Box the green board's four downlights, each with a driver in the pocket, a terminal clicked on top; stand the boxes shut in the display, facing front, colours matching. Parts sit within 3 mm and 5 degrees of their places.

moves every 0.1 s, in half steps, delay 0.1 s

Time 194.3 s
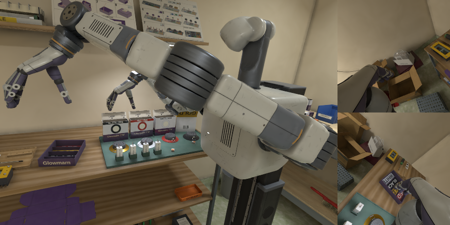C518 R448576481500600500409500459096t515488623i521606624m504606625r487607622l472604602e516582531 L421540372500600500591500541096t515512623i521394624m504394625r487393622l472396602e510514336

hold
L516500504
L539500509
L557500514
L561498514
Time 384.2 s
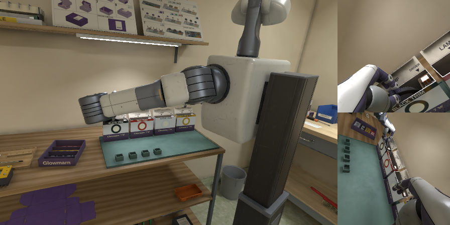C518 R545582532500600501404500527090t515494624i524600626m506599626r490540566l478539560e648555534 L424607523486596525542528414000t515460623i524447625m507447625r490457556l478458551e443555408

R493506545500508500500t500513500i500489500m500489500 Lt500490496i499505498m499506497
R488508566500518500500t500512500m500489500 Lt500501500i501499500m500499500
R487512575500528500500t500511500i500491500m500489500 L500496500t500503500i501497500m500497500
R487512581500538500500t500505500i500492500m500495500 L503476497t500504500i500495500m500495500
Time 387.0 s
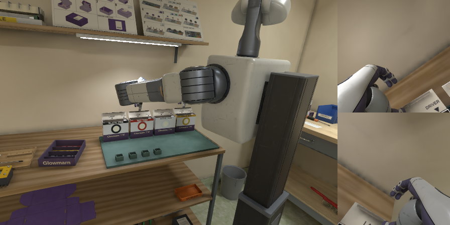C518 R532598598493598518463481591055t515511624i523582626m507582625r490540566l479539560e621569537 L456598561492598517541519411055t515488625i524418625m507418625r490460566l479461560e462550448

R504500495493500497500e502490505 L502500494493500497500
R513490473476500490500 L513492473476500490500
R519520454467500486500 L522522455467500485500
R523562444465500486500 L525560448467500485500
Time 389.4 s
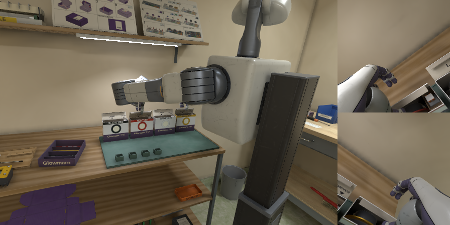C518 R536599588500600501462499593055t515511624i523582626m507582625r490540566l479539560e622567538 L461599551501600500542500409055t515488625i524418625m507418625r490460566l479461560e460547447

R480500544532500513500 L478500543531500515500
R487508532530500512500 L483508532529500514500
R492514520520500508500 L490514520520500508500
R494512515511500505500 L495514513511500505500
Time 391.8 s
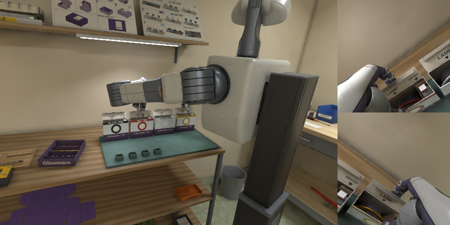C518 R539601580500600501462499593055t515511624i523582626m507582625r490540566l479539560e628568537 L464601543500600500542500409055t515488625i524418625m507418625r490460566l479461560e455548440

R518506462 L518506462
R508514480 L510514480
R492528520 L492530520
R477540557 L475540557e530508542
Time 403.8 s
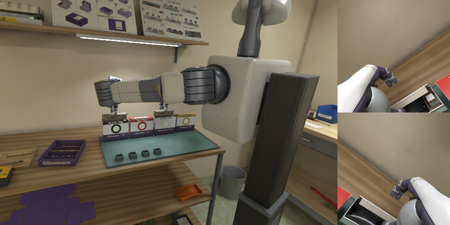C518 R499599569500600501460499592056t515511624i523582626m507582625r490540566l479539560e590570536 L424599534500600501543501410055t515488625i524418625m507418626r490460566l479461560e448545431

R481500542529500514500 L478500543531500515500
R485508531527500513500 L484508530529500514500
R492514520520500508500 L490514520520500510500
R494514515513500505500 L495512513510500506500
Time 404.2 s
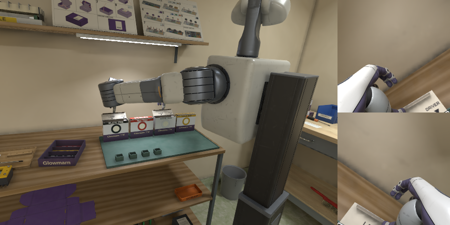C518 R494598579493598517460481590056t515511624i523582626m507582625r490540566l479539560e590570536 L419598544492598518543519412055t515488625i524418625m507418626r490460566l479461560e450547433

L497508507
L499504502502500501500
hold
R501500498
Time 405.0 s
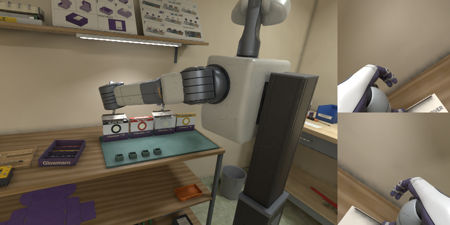C518 R494600581490597523461475589056t515511624i523582626m507582625r490540566l479539560e590571535 L418600546489597523542525413055t515488625i524418625m507418626r490460566l479461560e451549433

R514492471476500490500 L513492473477500488500
R520524456467500485500 L521524459467500485500e498482504
R523562449467500485500 L527562450467500485500
R521556454479500489500 L522556455479500489500
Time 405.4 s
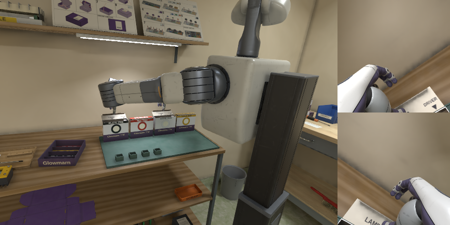C518 R496600576496599510460489591056t515511624i523582626m507582625r490540566l479539560e590570536 L420600541495599510543511411055t515488625i524418625m507418626r490460566l479461560e450547434

R517520464 L518520462
R515482467498500499500 L516482466
R517464464 L519464463
R519460458 L520460461
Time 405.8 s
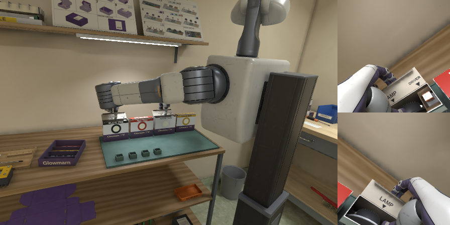C518 R500606567500600501460499592056t515511624i523582626m507582625r490540566l479539560e592573534 L424606532500600501544501410055t515488625i524418625m507418626r490460566l479461560e448548429

R520468456e513496505 L522468457498500499500
R520484452e516500504 L522482455
R521496454 L521496454
R517508459 L518508462
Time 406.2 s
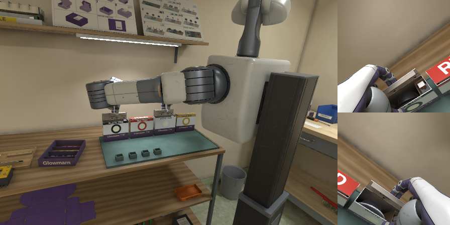C518 R503600559500600501460499592056t515511624i523582626m507582625r490540566l479539560e595573535 L429600524499600500544501410055t515488625i524418625m507418626r490460566l479461560e443545419

R511514479 L511514479
R490528520 L492528520e508504523
R475538557 L474540554
R472532564 L471532562
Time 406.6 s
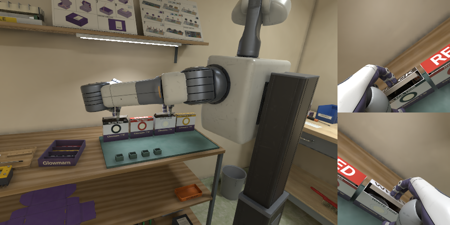C518 R505602554500600501460499592056t515511624i523582626m507582625r490540566l479539560e596575534 L430602520500600500544500410055t515488625i524418625m507418626r490460566l479461560e442546415

R479512547 L479512546
R487484527 L487484527
R491464518 L490464520
R487456527 L486456529
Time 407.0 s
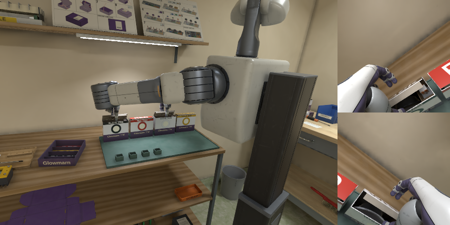C518 R501606565501600500460500592056t515511624i523582626m507582625r490540566l479539560e593574534 L426606530500600500543500410055t515488625i524418625m507418626r490460566l479461560e446547426

R480460544502500501500 L478458543504500502500
R476472555513500505500 L476472555513500505500
R476486555524500510500 L475486552525500512500
R480498544531500515500 L478500543530500516500
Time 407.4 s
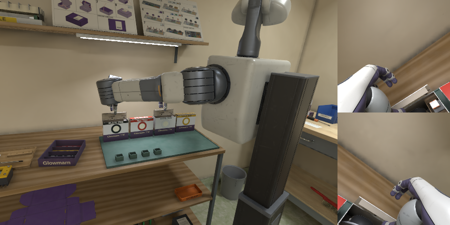C518 R497598572499600503460497591056t515511624i523582626m507582625r490540566l479539560e589569536 L422598537499600503543503410055t515488625i524418625m507418626r490460566l479461560e449544433

R485508533529500514500 L483508532528500516500
R492514520520500510500 L489514521520500510500
R495512511 L495512511
R505500493493500497500 L503500493493500495500
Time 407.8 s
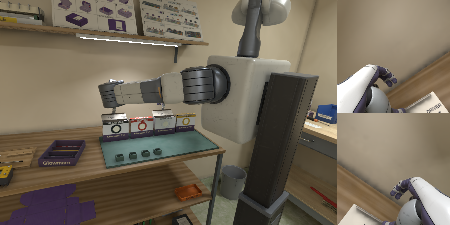C518 R494599580491597521461477589056t515511624i523582626m507582625r490540566l479539560e590571535 L419599545490597520542523412055t515488625i524418625m507418626r490460566l479461560e451548433

R512496475480500490500e497486507 L512496475479500489500e494476500
R519524458469500485500 L519524458469500485500e497484501
R523562449467500485500 L525562450467500485500e502504501
R521558453476500490500 L523558453477500488500
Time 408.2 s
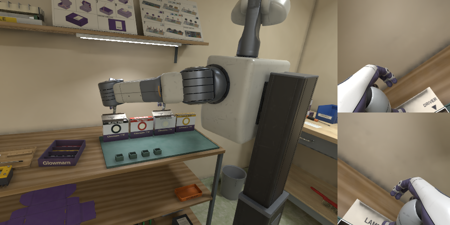C518 R496600576496599511460488591056t515511624i523582626m507582625r490540566l479539560e590570536 L420600541495599511543512410055t515488625i524418625m507418626r490460566l479461560e450546434

R516520461 L518520462
R516482466498500499500 L516482466
R517464464 L519464464
R518460460 L520460461
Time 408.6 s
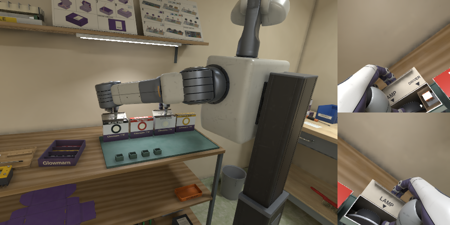C518 R500606567500600501460500592056t515511624i523582626m507582625r490540566l479539560e592573534 L424607532500600500543500410055t515488625i524418625m507418626r490460566l479461560e448547429

R520468456 L522468457
R521484453 L523484453
R521496453 L523496453
R516506461 L518506462
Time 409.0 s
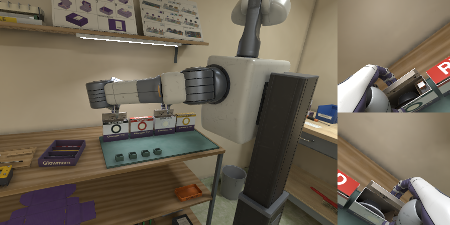C518 R503600559500600501460499592056t515511624i523582626m507582625r490540566l479539560e594573535 L429600524499600501543501410055t515488625i524418625m507418626r490460566l479461560e443545419

R509514478 L510512480
R490530520 L490528520e508506523
R475540557 L474540554e522512563
R472532564 L471532562e525508566
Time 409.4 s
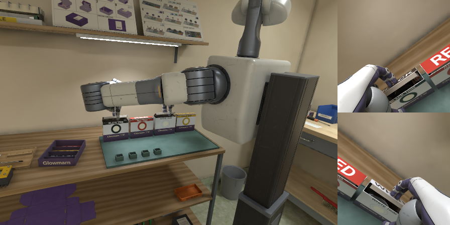C518 R505602554500600501460499592056t515511624i523582626m507582625r490540566l479539560e596576534 L430602520500600501543501410055t515488625i524418625m507418626r490460566l479461560e442546415

R479510546 L479512546
R489482528 L487484527
R491464518 L490464520
R486456529 L486454529
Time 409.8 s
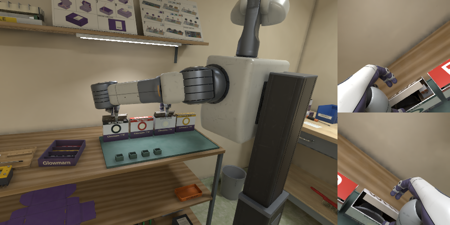C518 R501606565501600500460500592056t515511624i523582626m507582625r490540566l479539560e593574534 L426606530500600500543500410055t515488625i524418625m507418626r490460566l479461560e446547426

R480460544502500501500e477466514 L478460543502500501500
R476472555513500505500 L476472555512500507500
R476484555524500510500 L474484554525500512500
R480500544531500515500 L478500543531500515500
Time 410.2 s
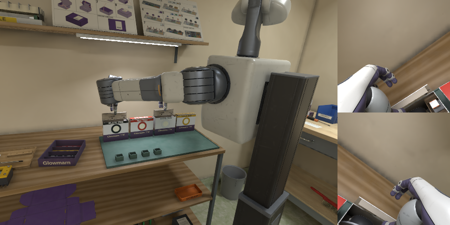C518 R497598572499600503460497591056t515511624i523582626m507582625r490540566l479539560e589568536 L422598537499600503543503410055t515488625i524418625m507418626r490460566l479461560e449544433

R485506533529500514500 L483510532529500514500
R492514520520500510500 L489514521520500510500
R494514515513500505500 L495512513510500506500
L497508507506500502500
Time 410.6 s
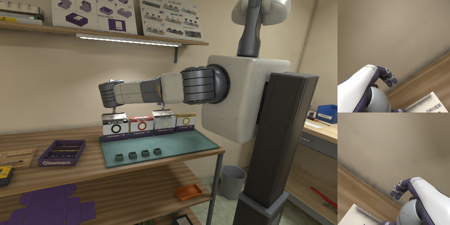C518 R494599580492597521461478589056t515511624i523582626m507582625r490540566l479539560e590570536 L419599545490597520542523412055t515488625i524418625m507418626r490460566l479461560e451548433

hold
hold
hold
hold
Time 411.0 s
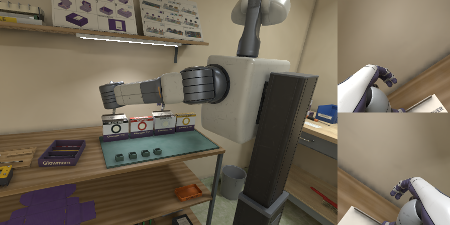C518 R494600581491597523461475589056t515511624i523582626m507582625r490540566l479539560e590571535 L418600546489597523542525413055t515488625i524418625m507418626r490460566l479461560e451549434

L500500500
R501498498496500498500 L502498496496500498500
R506492485487500495500 L506490485487498495500
R514494471476500490500 L512492470477500488500
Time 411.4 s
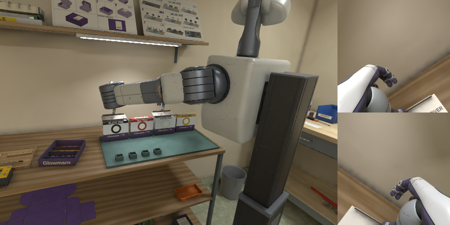C518 R494600581491597523461476589056t515511624i523582626m507582625r490540566l479539560e590571535 L418600546490597522542524412055t515488625i524418625m507418626r490460566l479461560e451549433

R520530456468500487500 L520530456469500485500
R522562451467500485500 L524564451467500485500e503502499
R521554454479500489500 L524556456479500489500
R518516462 L519516464
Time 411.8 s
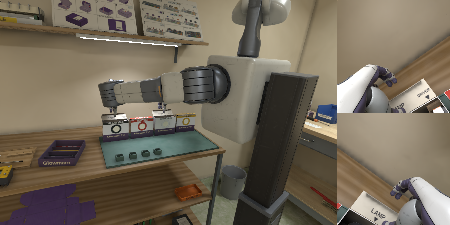C518 R497605572498600505460495591056t515511624i523582626m507582625r490540566l479539560e590572535 L422605537498600504543505410055t515488625i524418625m507418626r490460566l479461560e450547433

R516480466 L517480464498500499500
R518464462e514492508 L518462462
R518462460 L518460460
R521470454 L522470455
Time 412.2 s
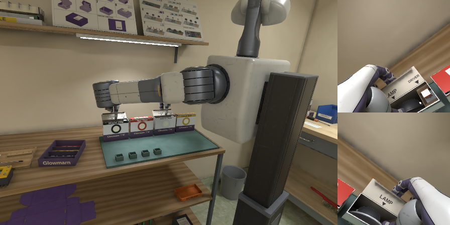C518 R501604565500600501460499592056t515511624i523582626m507582625r490540566l479539560e592573534 L425604530499600500543501410055t515488625i524418625m507418626r490460566l479461560e446546426

R524490445498500499500 L528490447
R526506441 L528506442
R523524449 L525526450
R517534464 L516534466
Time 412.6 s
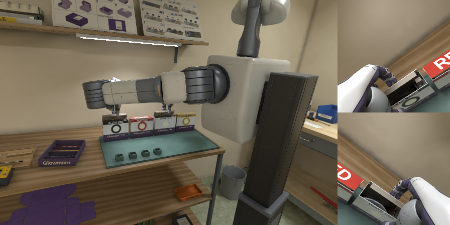C518 R505601555500600501460499592056t515511624i523582626m507582625r490540566l479539560e596574534 L430601520499600500544501410055t515488625i524418625m507418626r490460566l479461560e442545415

R508538480 L510536480
R504532491 L506530491
R501518498 L502518496
R501508498
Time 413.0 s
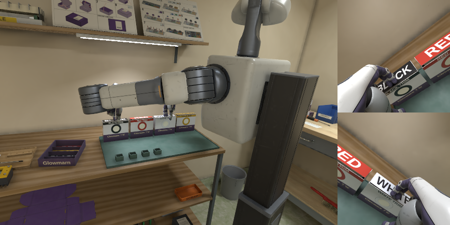C518 R507607550500600501460500592056t515511624i523582626m507582625r490540566l479539560e599578532 L433607515499600501543501410055t515488625i524418625m507418626r490460566l479461560e441548410

hold
Ri501499500
hold
R498490504 L498496504m500499500
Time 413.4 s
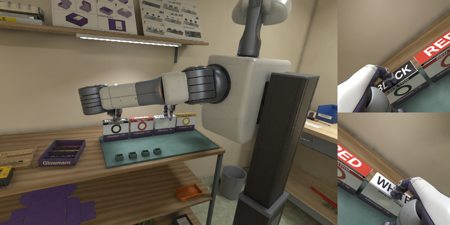C518 R507607549500600501460499592056t515511624i523582625m507582625r490540566l479539560e599578532 L433607515499600501543501410055t515488625i524418625m507418625r490460566l479461560e442548410

R497464507m499500501 L498476506
R514438512500490500500e514470525 L499456502494492500500e496472509
R546424514504474502500 L506448491487480501500e496464516
R586434517506456502500i499500500 L516454481480468503500e499466523
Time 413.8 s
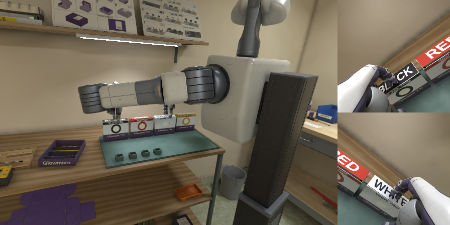C518 R508602550500600501458500591055t515511624i524582625m506582626r490540566l479539560e599576534 L432603515500600500545500411056t515488625i524418625m507417625r490460566l479461560e441546411

R609454518507446505500 L524466473474460505500e504472534
R619472516506444507500 L525482465472456504500
R611478513504448506500 L525496460473456502500
R595482510502460505500 L524504458476462501500
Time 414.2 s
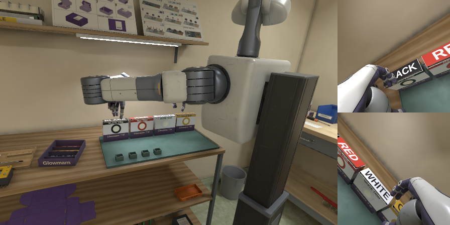C518 R527591554496600505431494573055t515511624i523582625m506582626r490540566l479539560e625567538 L436596510499599484565489425056t515488625i524418625m507417625r490460566l479461560e441540416

R576486509501476503500 L524506458481472499500
R550490505501488503500 L517506468487484499500
L509504484494492500500
R504500502
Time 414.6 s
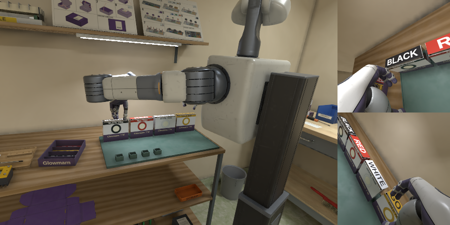C518 R542588555493600506419491557055t515511624i523582625m506582626r490540566l479539560e647556534 L441597501503596472579481442056t515488625i524418625m507417625r490460566l479461560e442540418

hold
R499502502
B500500499
B500500492
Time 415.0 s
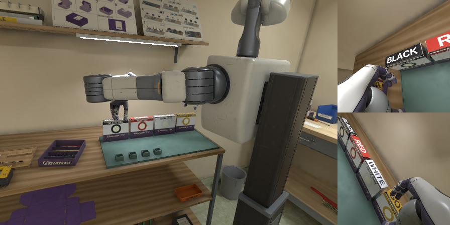C518 R543588556493600506418491557055t515511624i523582625m506582626r490540566l479539560e648556534 L441597501504596471580480443056t515488625i524418625m507417625r490460566l479461560e442540419

B501500478
B502500463
L501500503 B502500450
B502500439
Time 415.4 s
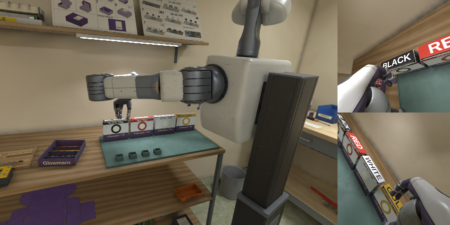C518 R550588557493600506422491562055t515511624i523582625m506582626r490540566l479539560e655556530 L446597509502596471576480439056t515488625i524418625m507417625r490460566l479461560e442540427

B502499431
Lt500501500 B503499426
B503500425
B503500427
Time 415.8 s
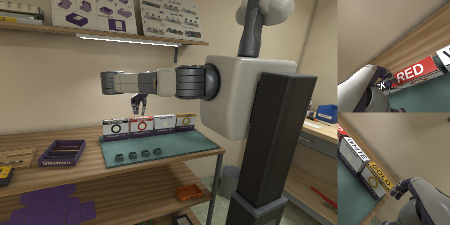C518 R578588561494600507435491576055t515511624i523582625m506582626r490540566l479539560e675556513 L466597533497596471563480425056t515488625i524418625m507417625r490460566l479461560e447540453

B503500432
B502501440
B501500452
B501500465
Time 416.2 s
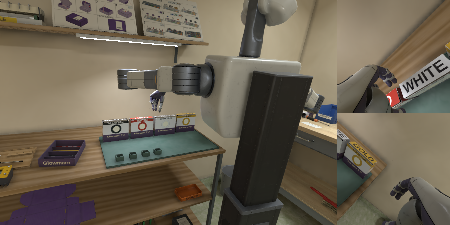C518 R607588558496600508452491587055t515511624i523582625m506582626r490540566l479539560e692556492 L491597554491596472547480414056t515489625i524418625m507417625r490460566l479461560e456540480

B501500480
hold
hold
hold
